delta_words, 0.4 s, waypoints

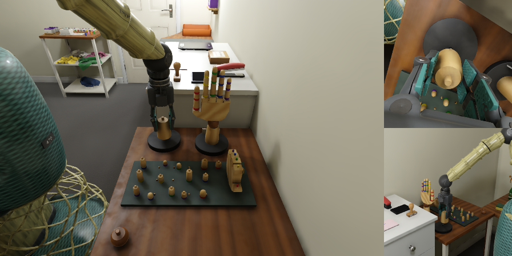R -95 403 587, 1 100 0, 98 -1 19, 43. Base. Camera 506, 1 58 81, 100 -2 0

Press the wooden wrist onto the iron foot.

R left 3 down 2 away 11 close 10 B500500500
